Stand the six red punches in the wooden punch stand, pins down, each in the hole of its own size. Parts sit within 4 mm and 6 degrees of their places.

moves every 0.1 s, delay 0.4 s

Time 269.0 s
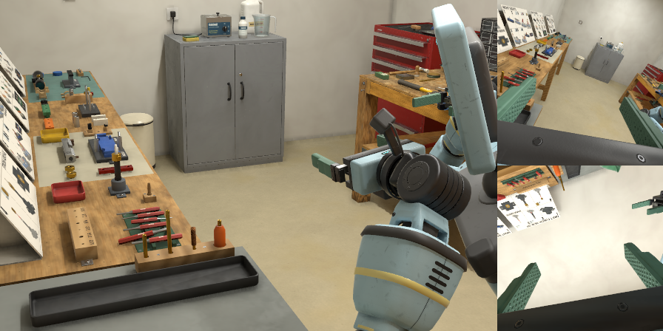C520 R605580574409506459540493409110e627641628 L544576485463507593591484537110e543634394

hold
R500498500 L500498500
R501494500e500494500 L501493500e501494500
R501488500e500488499 L501487500e502488500
R501483500e500484499 L501482500e504483499
R501478500e502480499 L501478500e503479499
R501473500500500501500e504475500 L500473500500500501500e503475500
R500473500e504475501 L500473500e502475501
R500478500e502479500 L500478500e502479500
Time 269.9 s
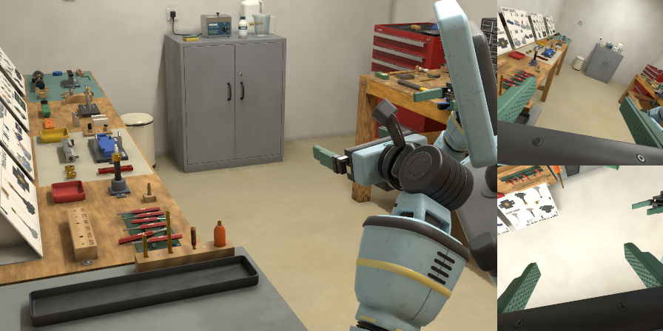C520 R605576574409506459540493409110e627639628 L544572485463507593591484537110e543631394

R500480500e502481500 L500480500e503481500
R500479500e502480499 L500480500e503480499
R500479500e501479499 L501478500e503479499
R500479500e501479499 L501478500e503479499
R500480500e500481499 L500480500e503481499
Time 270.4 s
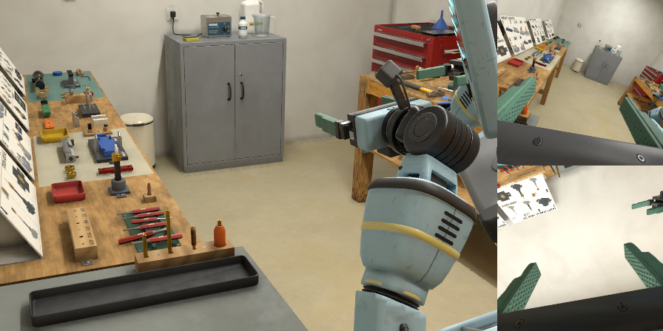C520 R605563574409505459540493409110e629626628 L545558485463507593592485537110e545619394

R500480500e500481499 L500480500e503481499
R500480500e501480499 L500479499e504480499
R501480500e500480498 L500479500e504480499
R501479500e500480498 L500479500e505480498
R500478500e500480498 L500479500e506479498
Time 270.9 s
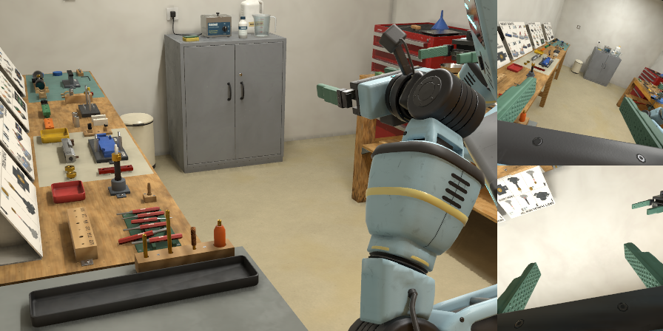C520 R606551574409505459540493409110e630615628 L545547485463507593592485537110e546607394

R500478500e500479498 L500478500e506478498
R499480499e499481497 L499480500e507480498
R499484500e497485494 L499485500e509485496
R498491500e496492493 L498492500500500499500e509491496
R498497500500500499500e498498496 L497499500e505497497
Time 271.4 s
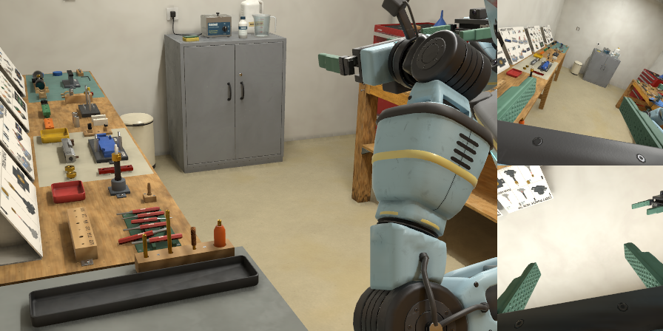C520 R606540574409505459540493409110e630604627 L545535485463507593592485537110e549596393

R498500500
hold
hold
hold
hold
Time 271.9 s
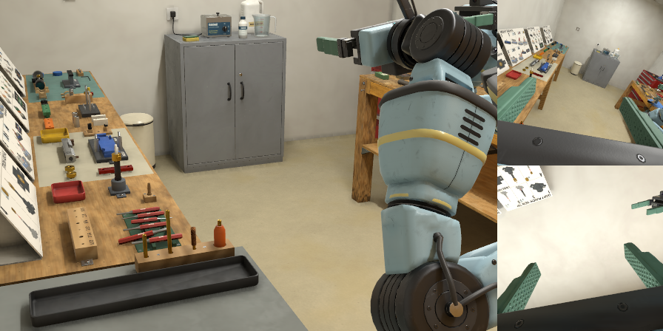C520 R605534574409506459540493409110e628598624 L544531485463507593591484537110e553590391

B501498501
B503495504
B506492507
B509488510
B512484513
B514481515
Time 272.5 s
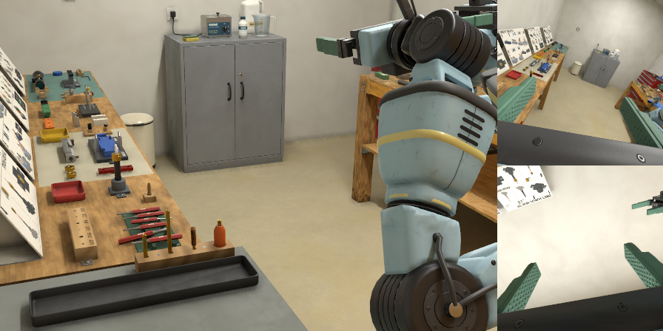C520 R605534574409506459540493409110e629598625 L544530485463507593591484537110e553590392

L500500502 B516478518
R500500501 B518475520
B521473523
B523471525
B524468526
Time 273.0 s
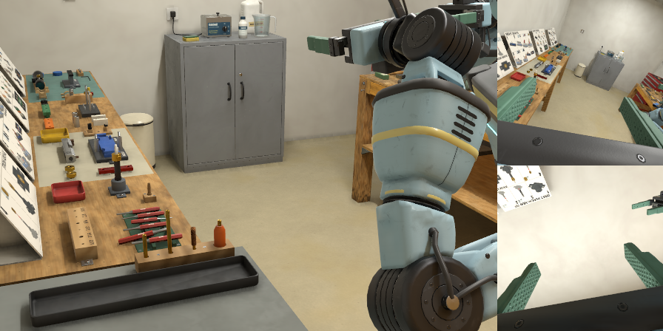C520 R597534580411506456544493410110e619598632 L540530488460507591590484541110e552590395

B525466527
B526465529
B528464531
B529462531
B529462532
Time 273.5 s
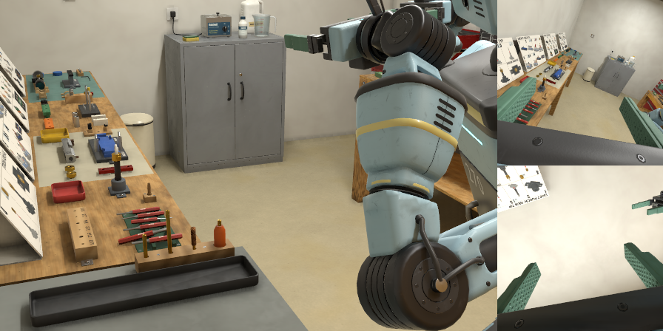C520 R579534591415506448552493415110e597598645 L530530495452507587586484549110e551590404

B529462532
B529462532
B529462531
B528463530
B527464530
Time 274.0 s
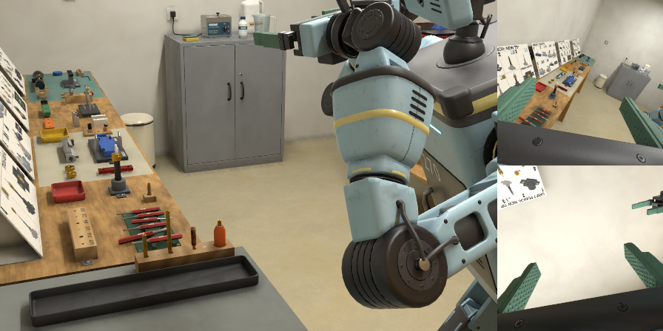C520 R555534604421506439561493421110e566598659 L517530503442507581580484558110e548590414

B526465529
B525467527
B523470525
B521472523
B519474521
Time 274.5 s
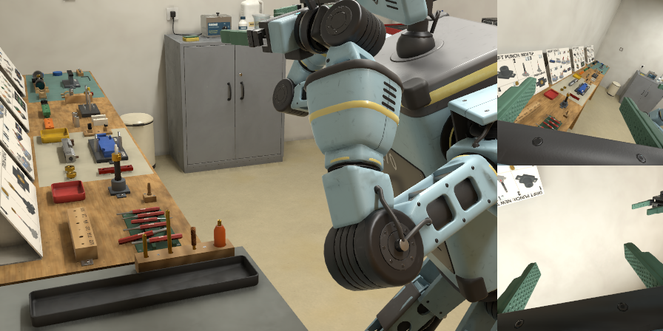C520 R528534614429506430570493429110e533598670 L503530509433507574572484567110e544590425

B517477519
B515480517
B512483514
B510487511
B507490508
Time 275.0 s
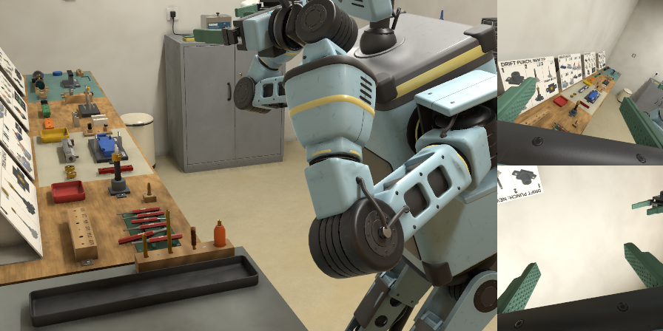C520 R507534620436506424576493436110e507598676 L491530513426507567566484574110e540590433

B504494505
hold
hold
hold
hold
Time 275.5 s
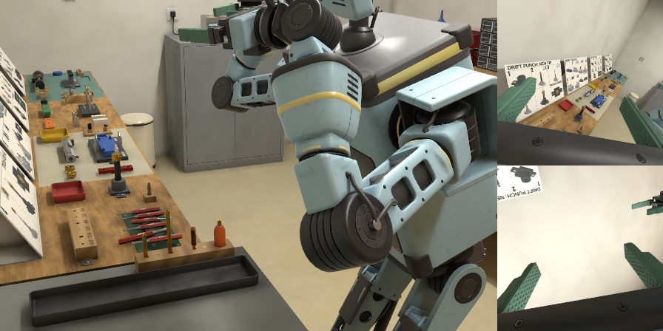C520 R495534622440506420579493439110e492598678 L485530514423507564562484577110e538590437

hold
hold
hold
R500500499499499499500
R498500498499499497500
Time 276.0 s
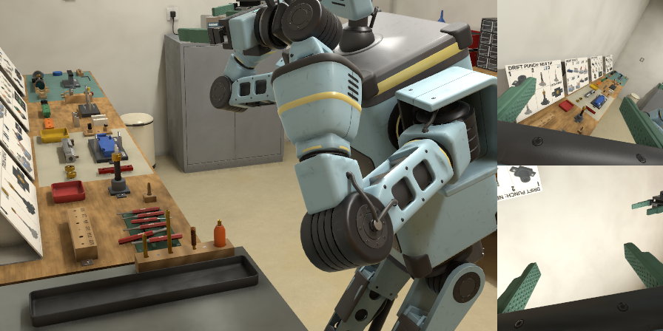C520 R495534622440506420579493440110e492598678 L485530514423507563562484577110e538590437

R497500497498499494500e498498499
R496500496497498492500
R495500495497497491500e494499495
R494500494497497490500e493498494
R494500493496497488500e494498495
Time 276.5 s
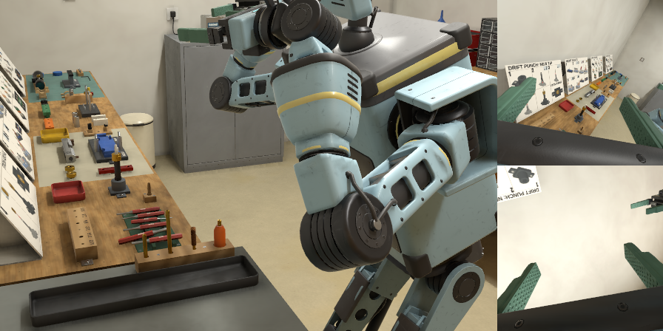C520 R495534621441507420580491440110e492598678 L485530514423507563562484577110e538590437

R493501492496496485500e494498495
R491500491496496483500e492497494
R490500489496496482500e492497493
R490501487496496480500e491497492
R490502485496497478500e491497492
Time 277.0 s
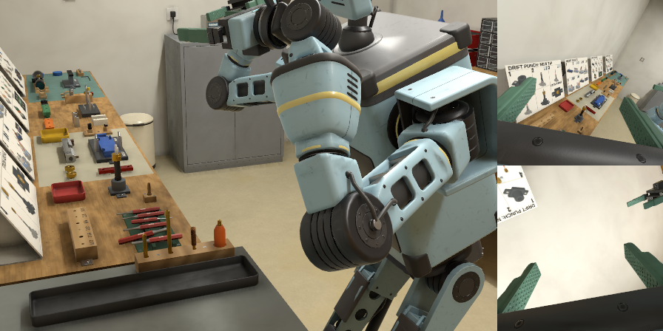C520 R492534619447512416579473445110e489597676 L485530514423507563562484577110e538589437

R489503484497498477500e490496490
R488503482497498476500e490495489
R488504480498498474500e490495489
R488505478499499473500e490494489
R488506477501500472500e489493488
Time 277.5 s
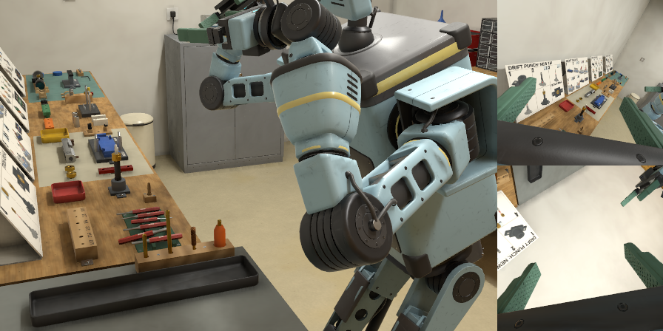C520 R486535612460523411567442454110e485595672 L485530514423507563562484577110e538590437

R487508475502501471500e489493487
R488509474503502470500e490491487
R488510473505504470500e489492486
R489512472507505470500e490490486
R489514471508507470500e490490486
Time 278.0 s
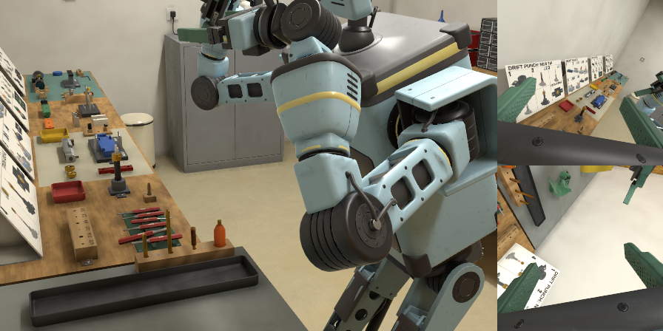C520 R480537601477536410532415457110e479592666 L485530514423507563562484577110e538590437

R490516470509508470500e491490486
R490518470511510470500e491489486
R491519471513512472500e492487486
R491522472514513473500e492488485
R491523473515515474500e493488486
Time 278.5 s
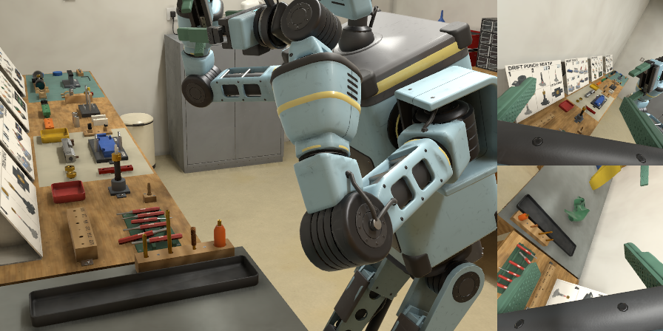C520 R473543586496554416478417448110e473587658 L485530514423507563562484577110e538589437

R491526474517516475500e493487486
R492526477518518477500e494486487
R492528479518519479500e495487487
R492528482519520482500e496487487
R491529485519522483500e496487487
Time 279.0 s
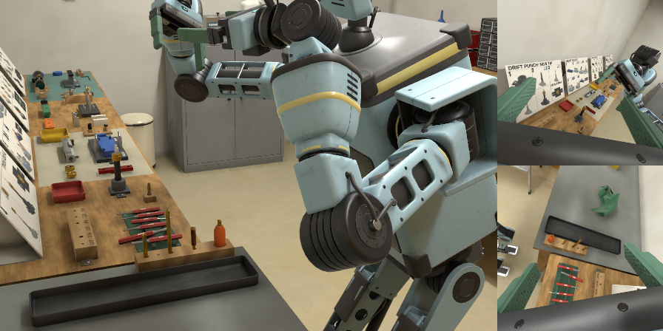C520 R468554570512570430430456444110e469581650 L485530514423507563562484577110e538590437

R490530487520523485500e497487489
R490530490520523487500e497486489
R490527494519523489500e498486490
R489528497519523491500e499488492
R488525499518523493500e499487491
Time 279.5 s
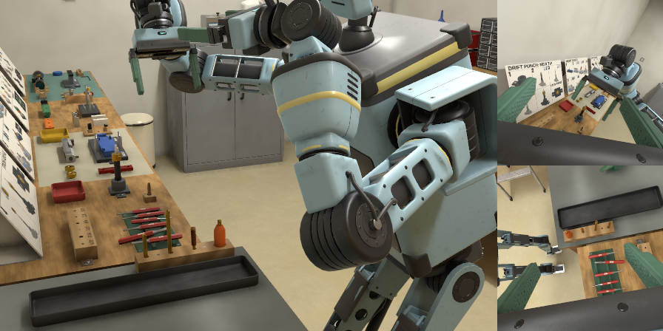C520 R463569559521585451405505468110e466574643 L485530514423507563562484577110e538589437

R488526501518522495500e499489491
R488524504517522496500e500488493
R488520506516522497500e500487492
R488519507515521498500e500490493
R488518508514519500500e500493494
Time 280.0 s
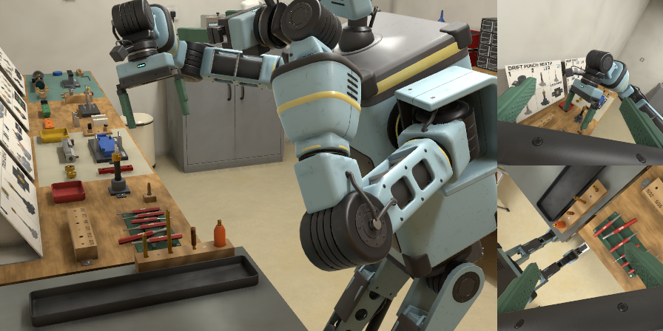C520 R457585556523594474406528517110e465566637 L485530514423507563562484577110e538589437

R488515509513518501500e501491496
R489513510512517501500e501491496
R490511510510515501500e501492497
R490509509509513502500e501493497
R491508508508512502500e501494497
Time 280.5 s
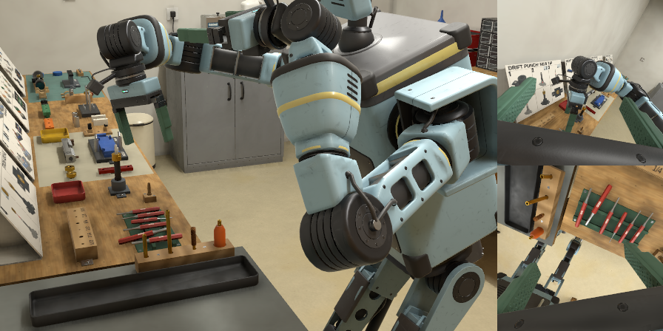C520 R450596559522597493423522560110e465561633 L485530514423507563562484577110e538590437

R493507508507510501500e501495498
R494504507506508501500e501495498
R495505505504507501500e500498498
R497502503503505501500
R498501502
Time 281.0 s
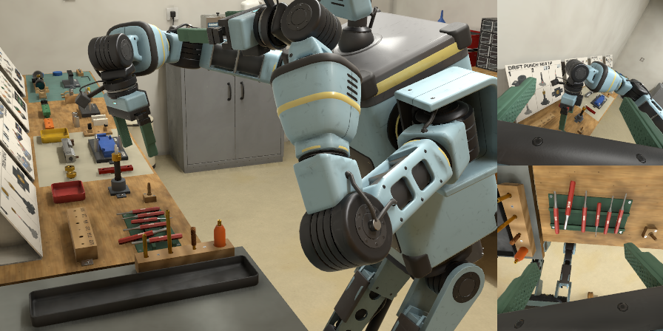C520 R445602564520598505443507582110e465557631 L485530514423507563562484577110e538590437

hold
R500500500500500501500
hold
R500500500500500500500
R500502500500500499460
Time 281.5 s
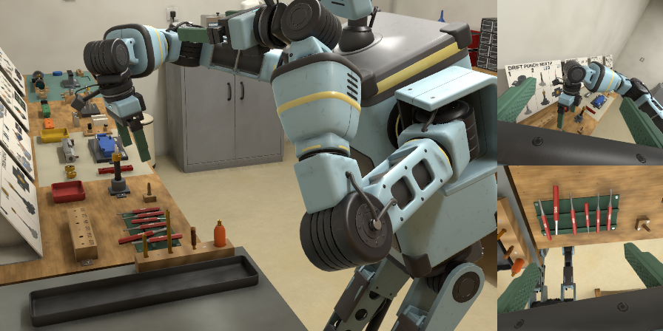C520 R442604567519598510452500588110e465556630 L485530514423507563562484577110e538589437

R501513496501503496460
R502526490503506491460
R504539484505510483460
R505546481507514478460
R505545482508514478468e498536455
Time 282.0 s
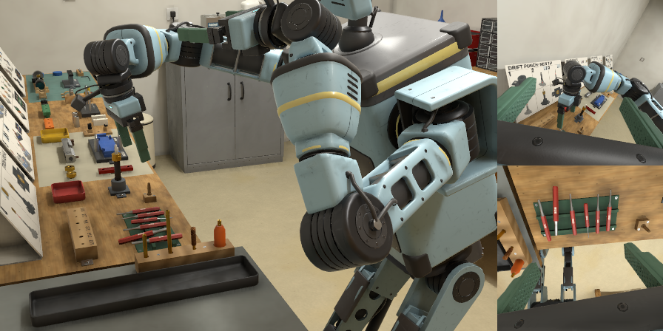C520 R442604567519598510452500588107e465556630 L485530514423507563562484577110e538589437

R504540484508511480500e503534453
R503535485507509485500
R502533487505506490500
R501523491502503495500
R501513496
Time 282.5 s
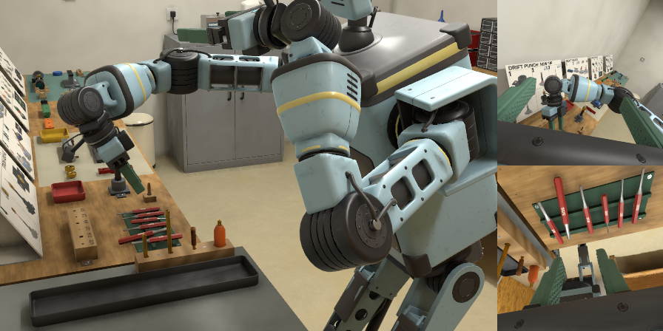C520 R444624559550585513471503596035e463571613 L485530514423507563562484577110e538589437

hold
hold
hold
R500510502500500500494
R501519504500501501500
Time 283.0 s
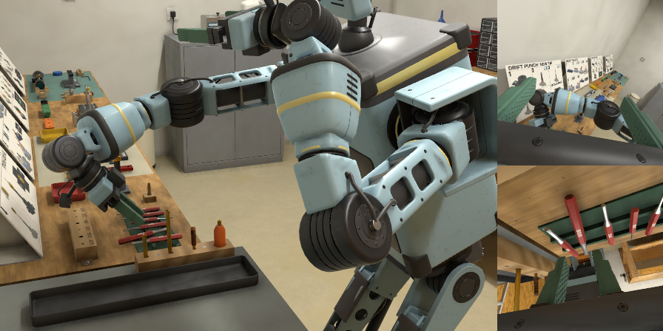C520 R445638554566574513481500598032e466584596 L485530514423507563562484577110e538589437

R502521504
R501517503
R501515501
R500511500
R500505500
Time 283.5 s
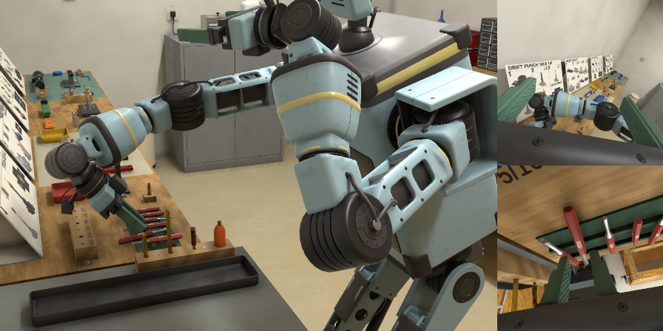C520 R446644555565575512481500598026e466586597 L485530514423507563562484577110e538590437

R500502500
hold
hold
R500500500500500500474
hold
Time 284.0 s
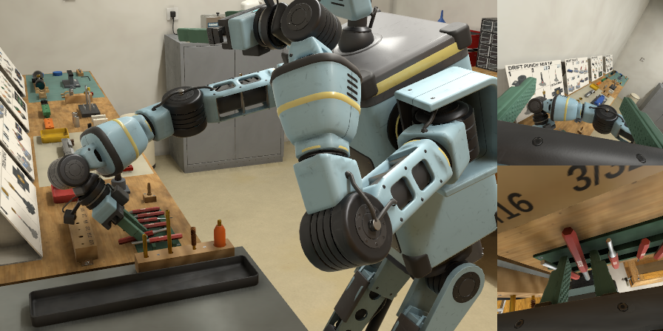C520 R446649555565575512481500598026e467590597 L485530514423507563562484577110e538590437

hold
hold
hold
hold
R499489500498500504500
R497480499496500509500e489475530
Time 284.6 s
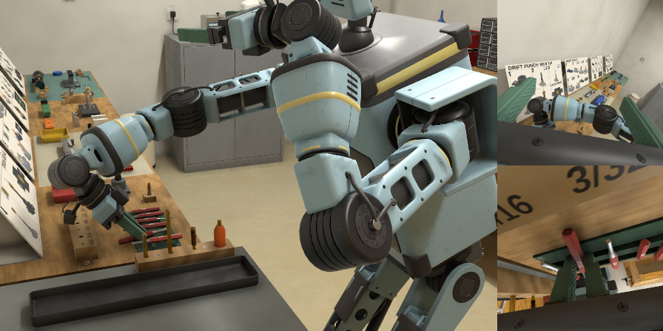C520 R446649555565575512481500598012e467590596 L485530514423507563562484577110e538590437

R495479499493500516500
R494484499492499520500
R493486498491499523500
R491486497490499526500
R488485496489499532500
R485483496488498536500e504473538
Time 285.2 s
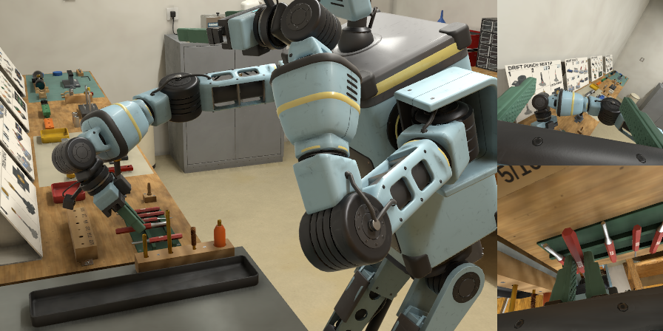C520 R445644555554584508481503598012e464581607 L485530514423507563562484577110e538590437

R482482495487498539500e506475534
R479481494488498540500e507476527
R479483494490498538500e505484516
R479485493491498536500e503494510
R477488493492499535500
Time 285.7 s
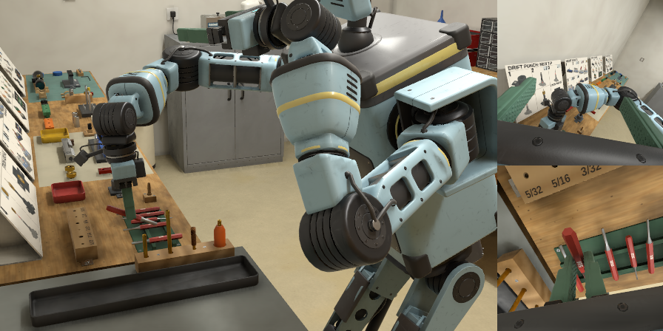C520 R439636553502600492475508596012e463568629 L485530514423507564562484577110e538590437

R471488491492500535500
R470491490493500533500
R471495489496500521500e496514489
R474502490e497506488
R481508494e498506490
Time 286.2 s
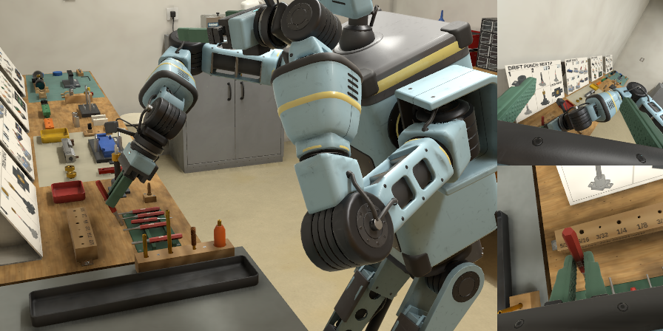C520 R427627550439575474467505594012e465562637 L485530514423507563562484577110e538589437

R489510497e499507494
R496509499e499506497
Re499502499
hold
hold
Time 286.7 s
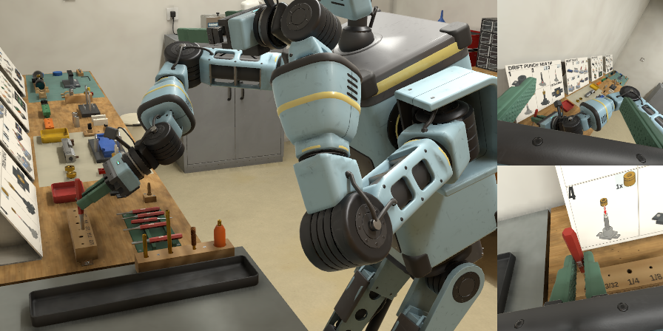C520 R414626545419551470466500594012e464569632 L485530514423507563562484577110e538589437

hold
hold
R500501501
R502502502
R502503502
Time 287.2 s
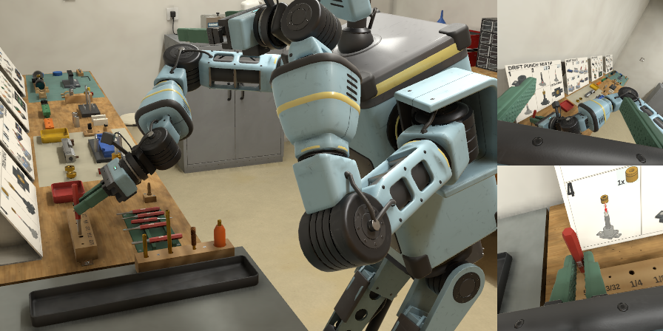C520 R413628545419551471466500594012e463570631 L485530514423507563562484577110e537590437

R500503501
R498504499499500501500
R498505499
R499506500500500500500
R500508500
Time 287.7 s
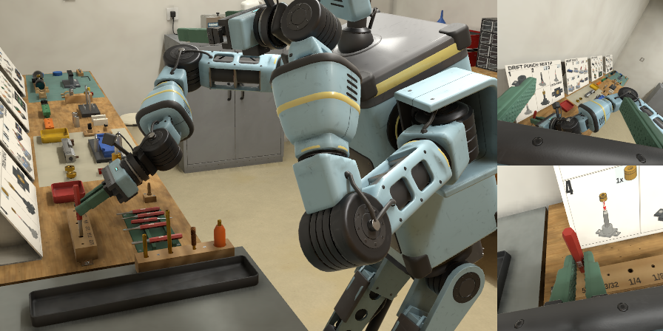C520 R413629545419552471466500594012e463571632 L485530514423507563562484577110e538590437

R499508500
R500505500
R500504500
R500506500
R500506500
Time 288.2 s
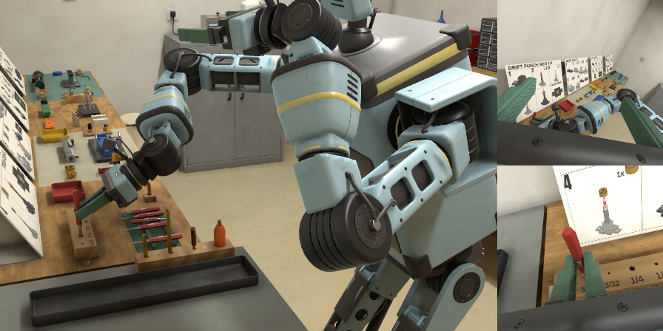C520 R413632545419551470466500594012e463573631 L485530514423507563562484577110e538590437

R500506500
R500505500
hold
hold
hold
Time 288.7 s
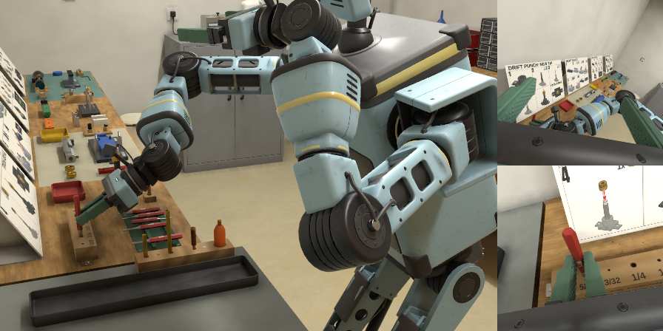C520 R413635545419551470466500594012e463575631 L485530514423507563562484577110e538590437

R499502500500500500511
hold
hold
R500500500
hold
hold
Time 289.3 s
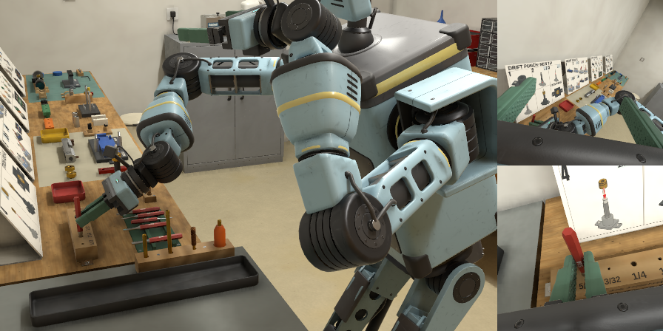C520 R413636545419551470466500594012e463576631 L485530514423507563562484577110e538590437

hold
hold
R512493506500500499500
R525486512502500496500
R528488516507500486500e504488518
R526495517512500474500e504495517
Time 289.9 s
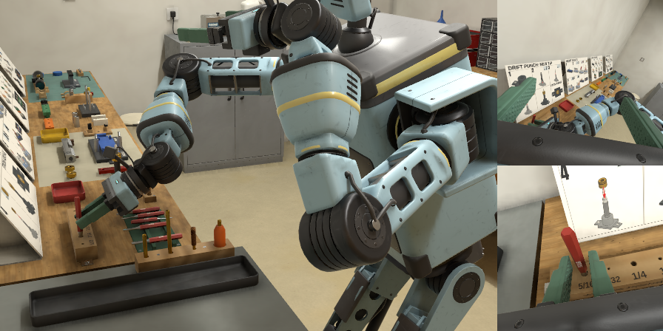C520 R413636545419551470466500594023e463576631 L485530514423507563562484577110e538590437

R524499518514500467500e503504513
R524503520515500464500e501513506
R523502521516499462500e500518497
R525503523517499459500e498513488
R527501525517499456500
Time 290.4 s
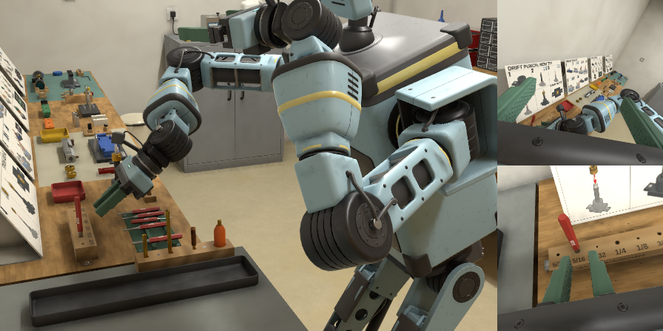C520 R423631552431568476466499594023e465572638 L485530514423507563562484577110e538589437

R528502527517499454500
R528502527517498454500e496505472
R522510523513499463500e497505474
R513517516509499475500e499506480
R506514509505500487500e499504487
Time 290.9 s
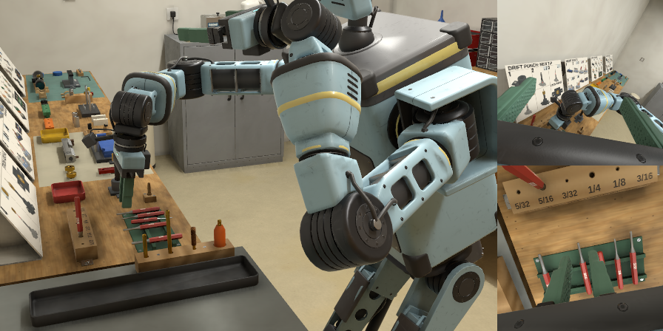C520 R436633564494600501464497593023e464578636 L485530514423507563562484577110e538590437

R502507503
hold
R500500500
R500501500500500500496
R501509503500500501500
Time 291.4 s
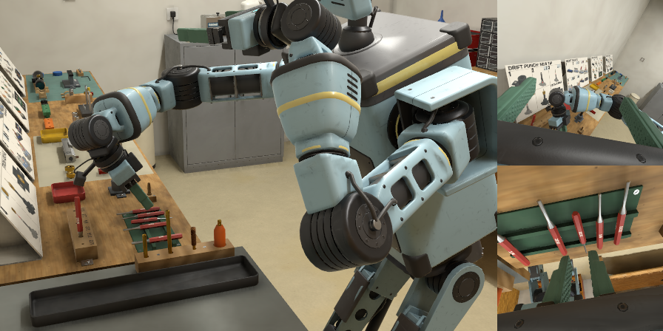C520 R446639574549585520461500592023e463581625 L485530514423507563562484577110e538590437

R502519505
R502522505499500501500
R501519503
R500515502
R501512501
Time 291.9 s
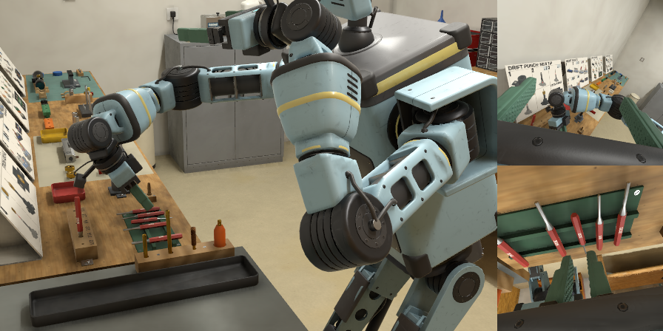C520 R446640574549585520461500592019e463582625 L485530514423507563562484577110e538589437

R500507500
hold
hold
R500500500500500500481
hold
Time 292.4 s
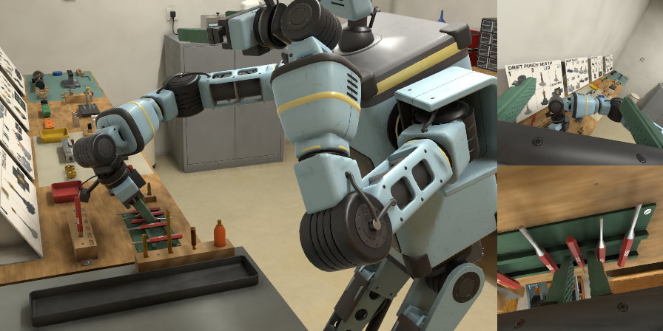C520 R447650576548585520461500592019e464587626 L485530514423507563562484577110e538590437

hold
hold
hold
hold
R499488499499500504500
